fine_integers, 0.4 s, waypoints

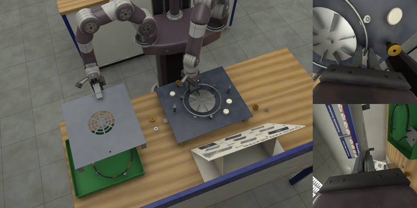R 358 -475 215, 99 12 6, 5 1 -100, 8. L 333 -19 88, 2 2 -100, -87 -49 -3, 19. Base. Camera 1088 -286 1277, -51 5 -86, 22 97 -7
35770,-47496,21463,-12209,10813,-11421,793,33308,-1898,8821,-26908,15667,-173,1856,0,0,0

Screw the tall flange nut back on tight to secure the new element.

35746,-47471,21664,-12025,10599,-11566,0,33354,-1886,12735,-26903,15663,-182,1855,2,-5,2
